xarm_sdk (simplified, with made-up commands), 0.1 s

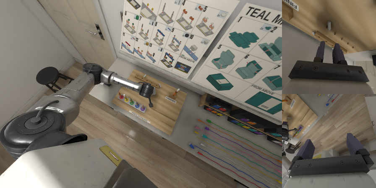R 300 -330 596, 0 0 -100, -39 -92 0, 94. L 474 150 143, 42 6 -90, -53 83 -19, 26. Base. Head 37 69. Camera 205 34 813, 29 22 -93, 60 -80 0
right.set_servo_cartesian([299.7, -330.0, 595.7, 179.8, -0.1, -23.1])
right.set_gripper_position(850)
left.set_servo_cartesian([473.7, 150.5, 142.8, -168.2, 22.6, -142.7])
left.set_gripper_position(232)
base.move(0.0, 0.0, 0.0)
head.move(37.0, 68.8)

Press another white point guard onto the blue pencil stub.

right.set_servo_cartesian([299.6, -330.0, 595.9, 179.8, 0.0, -23.1])
left.set_servo_cartesian([492.2, 133.0, 101.9, -174.7, 8.2, -138.1])
base.move(0.0, 0.1, 0.0)
